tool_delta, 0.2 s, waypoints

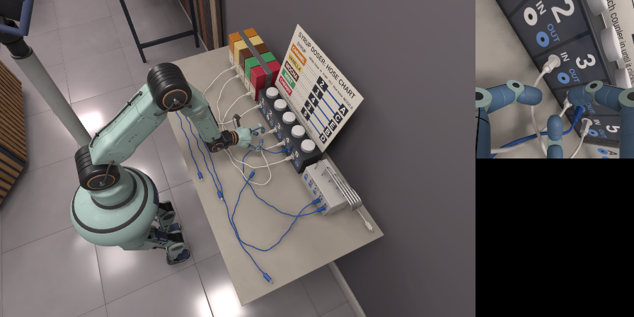R 101 1001 687, 79 46 41, 60 -45 -66, 31, tips 0 -24 133, 20 12 133, -20 12 133. Base. Camera 1086, 0 87 49, 100 1 0

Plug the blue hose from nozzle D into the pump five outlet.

R449526433530496485501t500500500i500500500m500500500 B500500500
